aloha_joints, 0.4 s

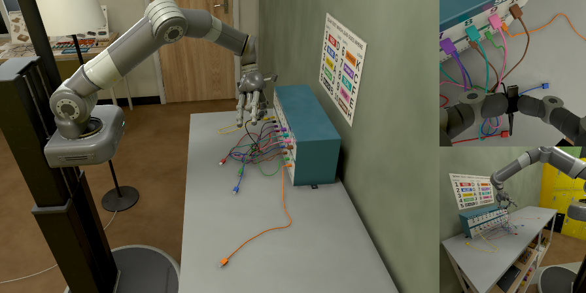R joints 1 51 42 83 146 -91 27, 672 156 232, 15 -43 -89, -56 -78 29, 9, tips 0 -17 158, 30 104 172, 0 15 160, -30 104 172. Torso joints 890. Base. Camera 510 -1015 893, 0 83 -55, 100 -4 -5
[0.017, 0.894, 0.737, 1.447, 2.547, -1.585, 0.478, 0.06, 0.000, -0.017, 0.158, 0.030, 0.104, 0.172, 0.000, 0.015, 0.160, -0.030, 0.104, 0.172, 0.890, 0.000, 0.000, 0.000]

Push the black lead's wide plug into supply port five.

[0.241, 0.802, 0.733, 1.585, 2.598, -1.431, 0.544, 0.00, 0.000, -0.015, 0.157, 0.030, 0.104, 0.171, 0.000, 0.010, 0.157, -0.030, 0.104, 0.171, 0.890, 0.000, 0.000, 0.000]
